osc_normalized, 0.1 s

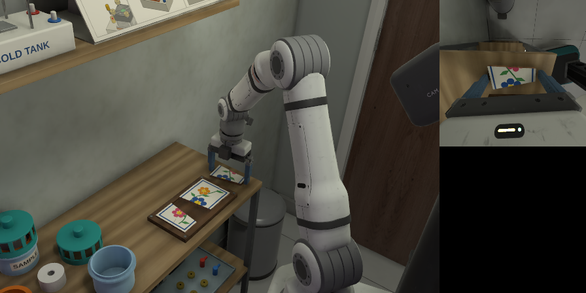R 396 -347 837, 0 0 -100, -99 14 0, 110. Camera 61 656 1643, 29 -78 -56, -93 -37 5

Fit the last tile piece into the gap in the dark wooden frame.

[0.000, 0.000, 0.000, 0.000, 0.000, 0.000, -0.60]
